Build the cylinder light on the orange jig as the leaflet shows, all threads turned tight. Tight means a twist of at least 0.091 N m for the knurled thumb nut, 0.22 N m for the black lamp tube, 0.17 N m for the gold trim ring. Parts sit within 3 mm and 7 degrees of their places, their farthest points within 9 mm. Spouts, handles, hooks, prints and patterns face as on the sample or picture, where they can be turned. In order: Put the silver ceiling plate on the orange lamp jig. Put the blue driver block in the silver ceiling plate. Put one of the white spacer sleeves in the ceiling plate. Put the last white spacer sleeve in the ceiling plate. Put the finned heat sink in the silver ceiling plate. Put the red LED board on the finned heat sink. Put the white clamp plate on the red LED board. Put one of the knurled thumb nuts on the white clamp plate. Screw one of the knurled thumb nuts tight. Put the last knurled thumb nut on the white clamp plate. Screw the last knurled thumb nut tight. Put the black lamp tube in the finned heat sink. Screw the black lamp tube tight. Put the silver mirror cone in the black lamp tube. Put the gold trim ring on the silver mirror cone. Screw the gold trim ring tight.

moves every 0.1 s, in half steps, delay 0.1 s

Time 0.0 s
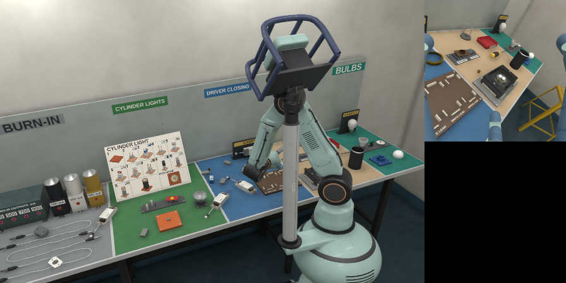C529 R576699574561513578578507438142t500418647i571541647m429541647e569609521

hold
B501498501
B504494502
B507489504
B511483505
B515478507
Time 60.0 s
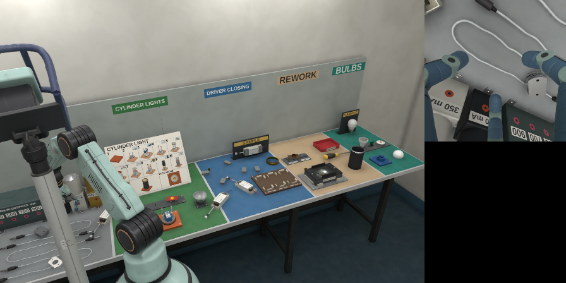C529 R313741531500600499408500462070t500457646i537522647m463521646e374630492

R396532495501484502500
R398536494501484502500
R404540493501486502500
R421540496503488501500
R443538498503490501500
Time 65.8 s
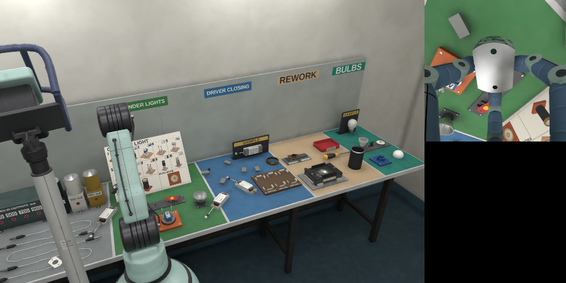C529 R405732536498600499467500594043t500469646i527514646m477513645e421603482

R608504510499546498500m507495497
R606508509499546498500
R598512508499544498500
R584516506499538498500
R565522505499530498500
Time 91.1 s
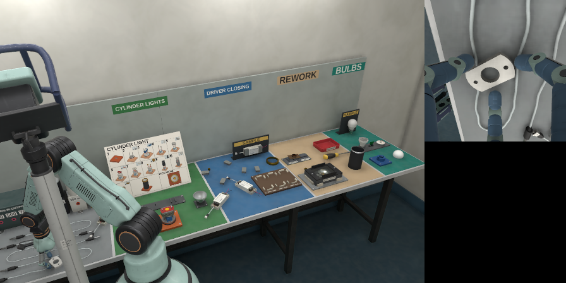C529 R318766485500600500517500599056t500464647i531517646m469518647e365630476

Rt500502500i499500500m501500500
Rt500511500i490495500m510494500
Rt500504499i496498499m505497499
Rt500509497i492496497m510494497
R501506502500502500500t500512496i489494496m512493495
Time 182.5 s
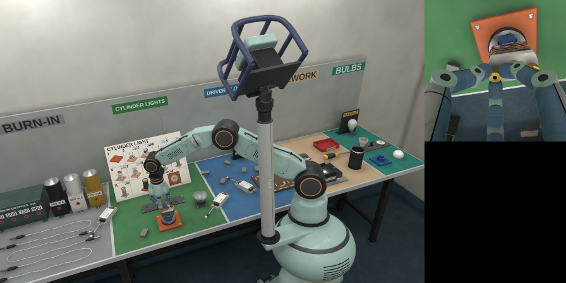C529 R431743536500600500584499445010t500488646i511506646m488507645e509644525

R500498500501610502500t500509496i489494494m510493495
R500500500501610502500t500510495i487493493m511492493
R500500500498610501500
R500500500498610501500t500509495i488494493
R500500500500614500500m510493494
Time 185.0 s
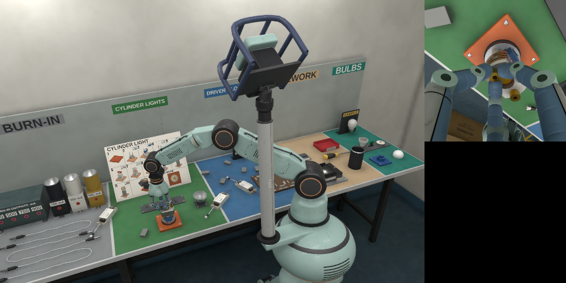C529 R431744536500600499590500543009t500488646i511506646m489507645e509644525

R500498500500566500500t500503499i497498499m503498499
R500498500500522500500t500499500i501501500m499500500
Rt500497500i503502500m497501500
Rt500495500i504503500m496502500
Rt500493500i506504500m494503500
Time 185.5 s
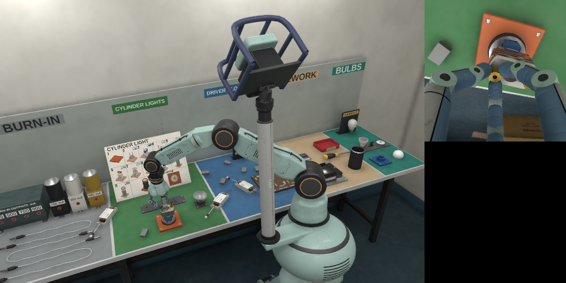C529 R431743536500600499600500504015t500485646i513507646m486508646e509644525

Rt500495500i504503500m497502500
hold
Rm500500501
hold
R501498497500492500500
R501498497500454500500
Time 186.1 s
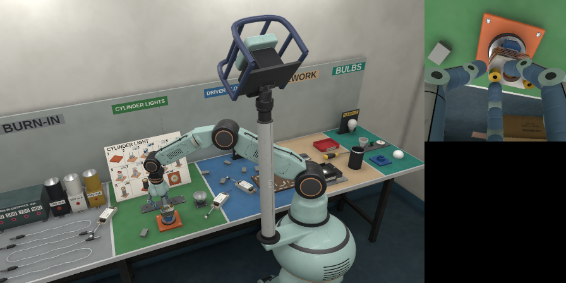C529 R431743536500600499600500505024t500480646i517510646m483510647e509644524

R500500500500412500500
R500502500500392500500
R500500500500388500500
R500500500500386500500
R500500500500388500500
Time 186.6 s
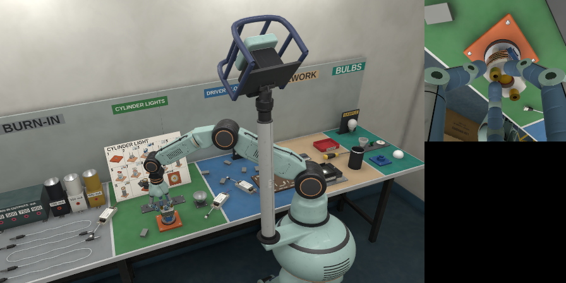C529 R431743535500600500561500579024t500480646i517510646m483510647e509644524

R500500500500388500500
R500500500500388500500
R500500500500388500500
R500500500500388500500
R501500502500388500500
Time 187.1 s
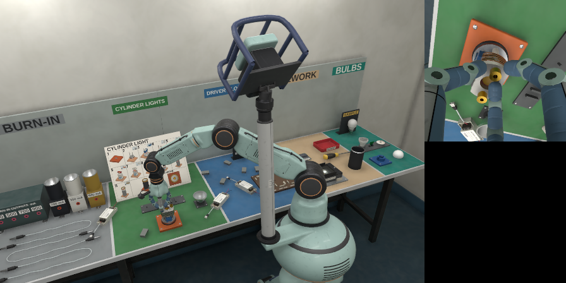C529 R431743535500600500461500592024t500480646i517510646m483510647e509644524

R501500502500390500500
R500500500500388500500
R499500498500388500500
R500500500502388499500
R500500500502386499500
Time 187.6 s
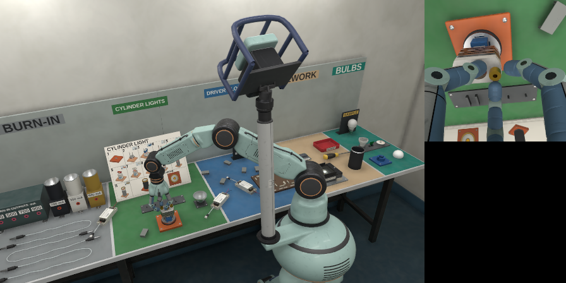C529 R431743535499600499401500512024t500480646i517510646m483510647e510644524

R500500500500386500500
R500500500500386500500
R500500500502390499500
R500500500502388499500
R500500500500388500500
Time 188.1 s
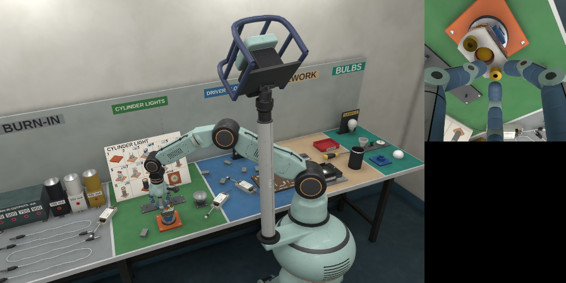C529 R431743535500600500441500419024t500480646i517510646m483510647e509644524

R500500500500388500500
R500500500500388500500
R500500500502388499500
R500500500502390499500
R500500500500386500500t500504501i497498501m505497500
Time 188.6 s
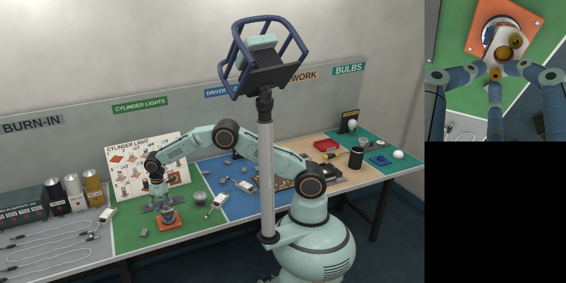C529 R431743536500600500541500409024t500480646i517510646m483510647e509644524

R500502500500388500500
R500502500500396500500t500505500i496497500m505497500
R500502500500436500500t500505500i495497500m504498500
R500500500500478500500t500504498i495497497m505497497
Rt500507497i491495495m509495495
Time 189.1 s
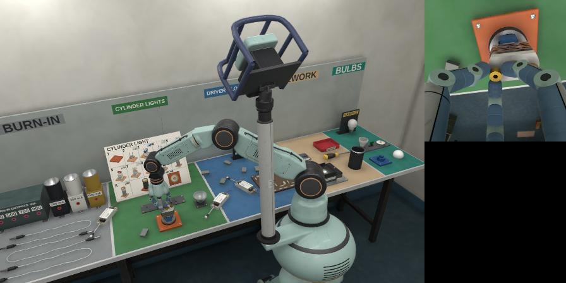C529 R431743535500600499595500468013t500486647i513507647m488507647e509644524

Rt500508496i490494494m511494494
R500498500500510500500t500509496i489494494m512494494
R500498500500548500500m512494493
R500500500500588500500t500507497i490495495m509495495
R500500500500608500500m509495495
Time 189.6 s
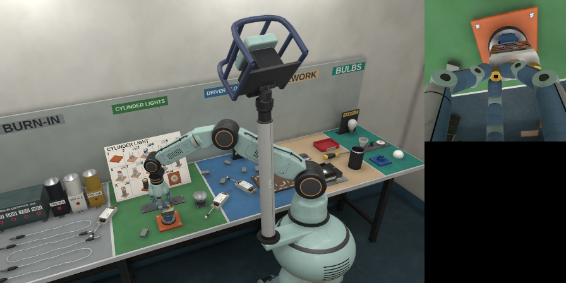C529 R431744535500600499584500446009t500488646i512507646m490506646e509644524

R500498500500612500500t500508496i488494494m511494494
R500498500500612500500t500509495i487493493m512494493
R500500500500610500500m513494493
R500500500500612500500
R500498500500612500500t500509495i487493492m513493492
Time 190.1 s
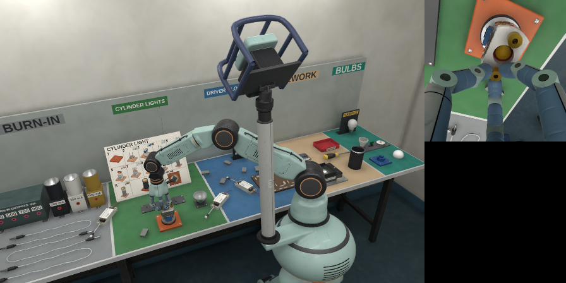C529 R431744536500600500496500400009t500488646i512506646m490506646e509644524

R502498499500614500500
R500500500500612500500
R500500500500614500500
R500500500498614501500
R500498500498612501500
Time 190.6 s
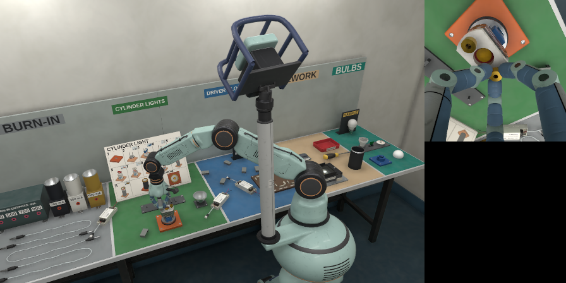C529 R431744535500600500411500455009t500487646i512506646m490505646e509644524

R500498500500614500500
R500498500500614500500
R500498500500612500500
R500498500500610500500
R500498500500610500500
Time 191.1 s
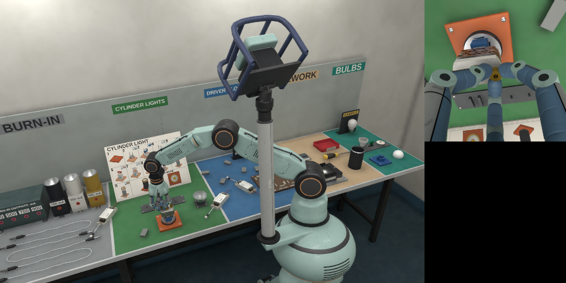C529 R431744536500600500417500556009t500487646i512506646m490505646e509644524

R500498500500614500500
R500498500501612502500
R500498500501612502500
R499498498500612500500
R500498500498612501500
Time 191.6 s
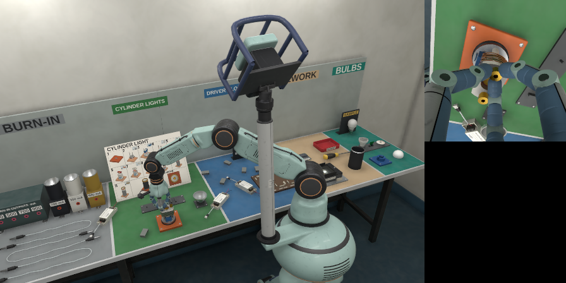C529 R431744536500600500507500600009t500487646i512506646m490505646e509644524

R500498500500614500500
R500498500500612500500
R499500498500612500500
R500498500500612500500
R500498500500604500500t500507497i489495495m510496495
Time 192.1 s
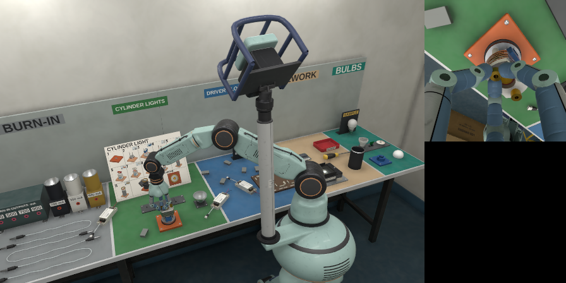C529 R431744535500600499591500542009t500488645i512506646m490505646e509644524

R500498500501566502500t500502499i496498498m503498498
R500498500500526500500t500499500i501500500m499500500
R500500500500504500500t500497500i503502500m497501500
Rt500495500i504502500m496502500
hold
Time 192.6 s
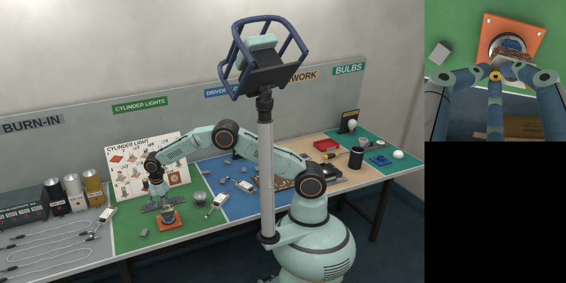C529 R430744535500600499600500504015t500484646i514508646m487507646e509644524

Rm497502500
Rt500498500i501501500m497502500
Ri501501500
R501498502m498502500
R501496502500492500500t500499500i501501500
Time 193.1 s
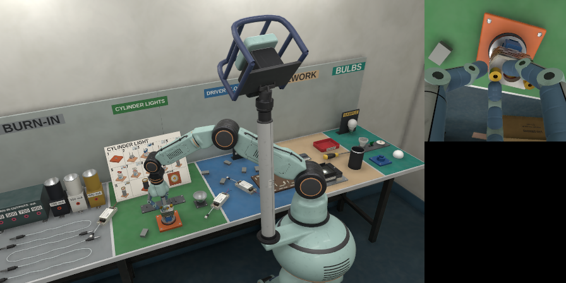C529 R431744535500600499600500504022t500481646i517509646m483509646e509644525

R500498500500452500500
R500500500500408500500
R500500500500386500500t500499501
R500500500500384500500
R500500500502384499500
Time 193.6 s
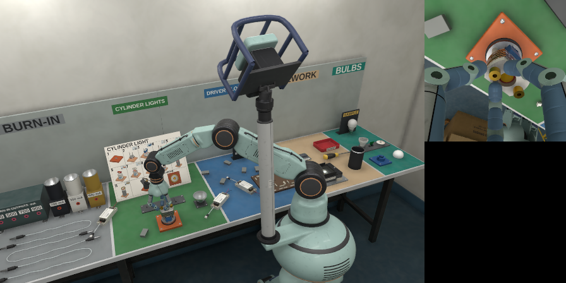C529 R431743536500600499575501566025t500480646i518510646m482510646e509644525

R500500500502380499500
R500500500500382500500
R500500500500384500500
R500500500500384500500
R500500500500384500500
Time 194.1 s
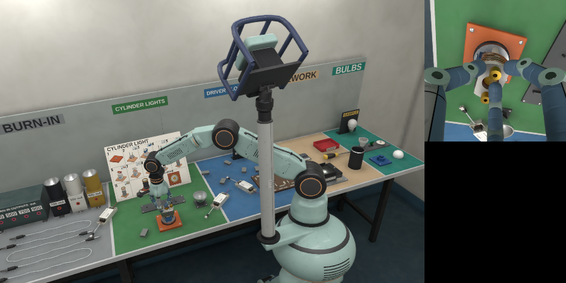C529 R431743536500600500474500597025t500479647i518510646m482510646e509644524

R500500500500384500500
R500500500500380500500
R500500500502384499500
R500500500502382499500
R500500500499382498500
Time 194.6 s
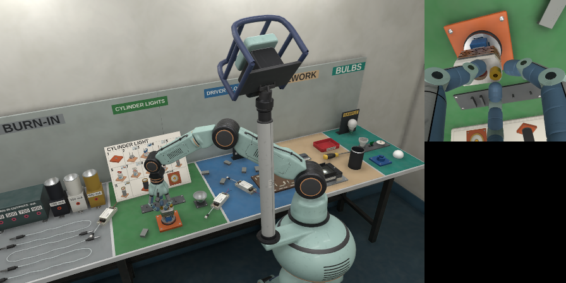C529 R431743536499600500402499521025t500479647i518510646m482510646e510644524

R500500500499382498500
R500500500500384500500
R500500500500382500500
R500500500500382500500
R500500500500382500500
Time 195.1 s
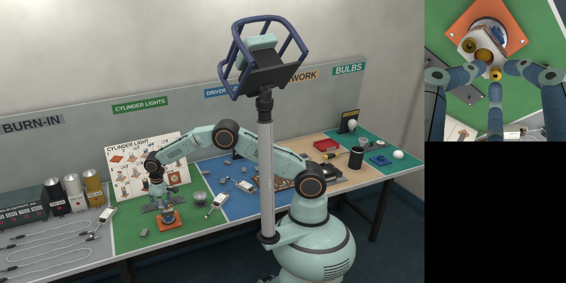C529 R431743536500600499438499421025t500479647i518510646m482510646e509644525

R500500500501384502500
R500500500501392502500
R500500500502432499500
hold
R500500500500496500500
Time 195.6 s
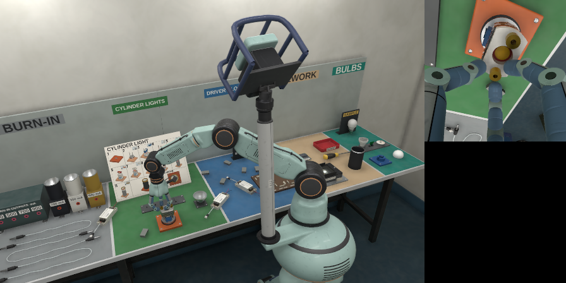C529 R431743536500600500519500402025t500479647i518510646m482510646e509644524

hold
hold
hold
R499502498t500506500i496498501m503498501
hold
Rt500506500i496498500m504498500
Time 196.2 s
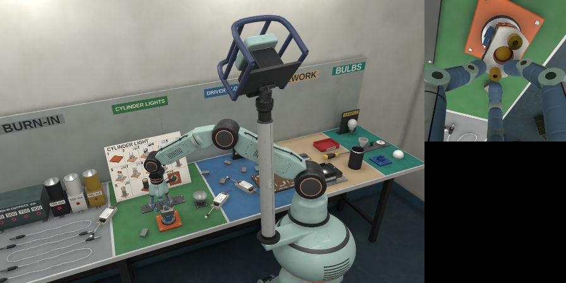C529 R431743535500600500519500402020t500483647i516509647m484509647e509644524

Rt500504500i495497500m505497500
Rt500504498i495497497m505497497
Rt500508496i490494495m510494495
Rt500502500i499499500m502499500
Rt500503499i497498499m503498499
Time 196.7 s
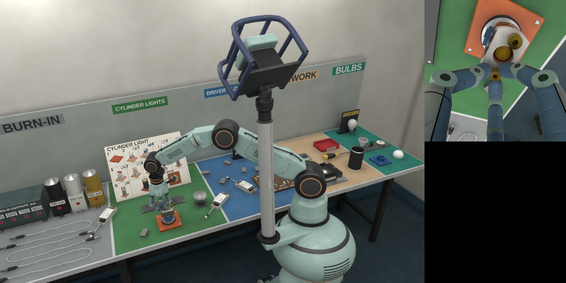C529 R431744535500600500519500402011t500487646i512507646m488507646e509644524

Rt500507497i491495496m508495496
Rt500511494i486492491m513492492
Rt500509495i488493493m511494493
R500500500500508500500t500507497i491495495m508495496
R500500500500550500500m508496496
R500498500500594500500t500508496m509495495
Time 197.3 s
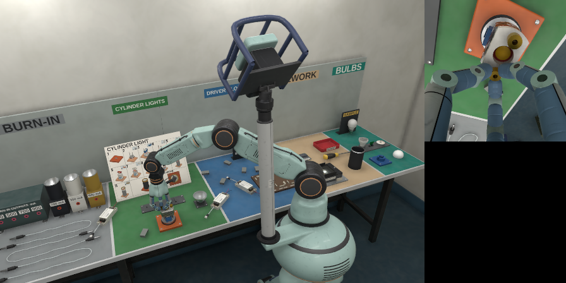C529 R431744535500600500512500401010t500487646i511506646m489506646e509644524

R500500500500612500500i491494495
R500500500500616500500
R500498500500616500500t500507497i491495495m508495496
R500500500498620501500
R500500500498620501500
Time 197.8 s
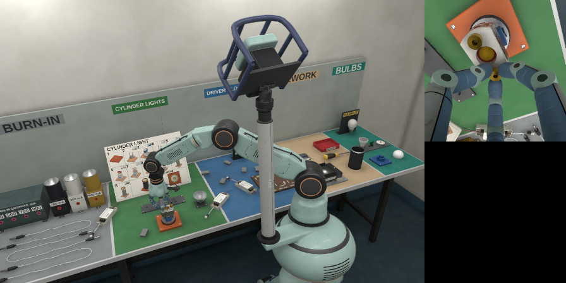C529 R431744536500600500419500441010t500487646i511506646m489507646e509644524

R500498500500618500500
R500500500500616500500
R500500500500618500500t500506497i492495496m507496496
R500498500500616500500
R500500500500620500500i492496496
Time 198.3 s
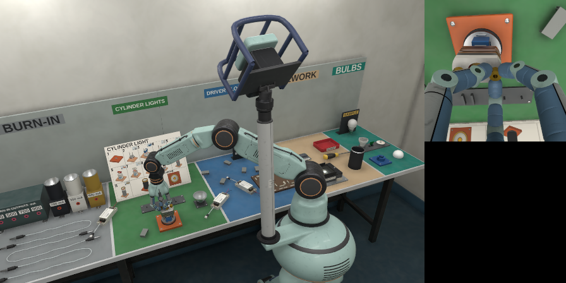C529 R431744536500600500411500546010t500487647i512506646m489507646e509644524

R500500500500618500500
R500498500500616500500m506495497
R498500501501604502500
R498500501501590502500i490498495
R500498500500578500500
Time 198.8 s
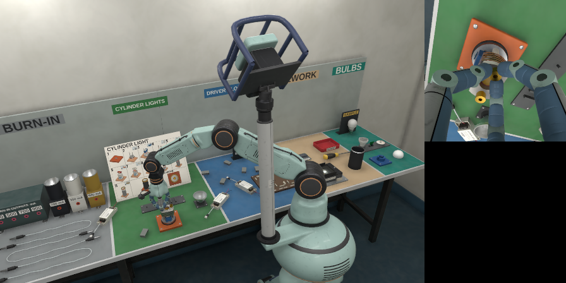C529 R430744536500600500495500600010t500487646i512504646m489508646e509644524

R500500500500570500500i491500496m505492496
R500500500500568500500
R502498499500566500500
R500500500500564500500i490501496m505491495
R500500500500560500500m505490495
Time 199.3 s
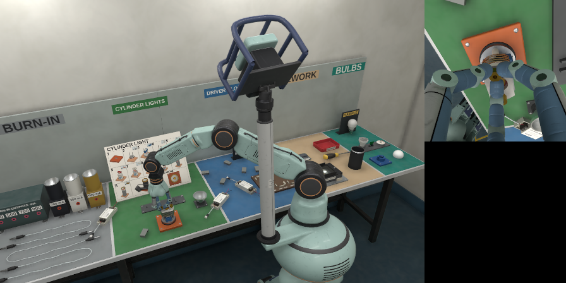C529 R430743536500600500557500582010t500488646i512504646m489509646e509645524

R500500500500558500500t500506497i489502496
R500498500501552502500t500507497i488501496m506489495
R500498500501534502500t500508496i487501495m507488494
hold
Ri490497495m506488495
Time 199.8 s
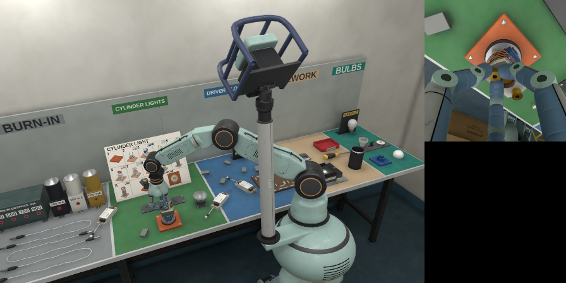C529 R430743536500600500586500552009t500487646i509508646m490508646e509644524

Rt500508496i492496495m505488495
R502500499500502500500
R500500500500518500500t500507496i493496496m504489495
R500500500500536500500
R499500498500542500500t500509496i492496496m505488495
